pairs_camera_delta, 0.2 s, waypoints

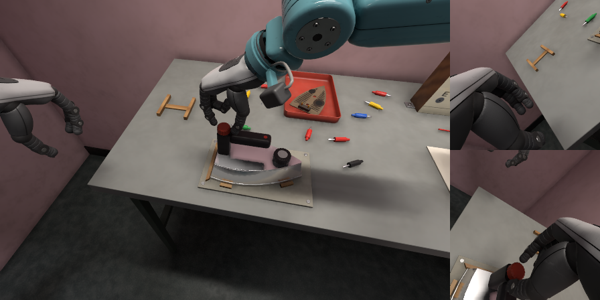R -2 -49 398, 1 64 77, -85 -40 34, 18, tips 15 24 124, 16 70 126, 6 44 74. L -280 -20 365, 0 63 78, -23 76 -61, 38, tips 15 -20 124, 23 -73 125, 6 -73 126. Base. Camera 1210, 0 -63 -77

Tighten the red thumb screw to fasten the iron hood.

R: position x=-1 y=-1 z=+1 rotation rx=+0.0 ry=-14.3 rz=-17.4 grip=+1 thumb thumb_x=+0 thumb_y=+0 thumb_z=+0 index index_x=+0 index_y=+0 index_z=+0 middle middle_x=+0 middle_y=+0 middle_z=+0 | L: position x=+0 y=+0 z=+0 grip=+1 thumb thumb_x=+0 thumb_y=+0 thumb_z=+0 middle middle_x=-1 middle_y=+0 middle_z=+0 | base forward=+0 left=+0 turn_left=+0.0
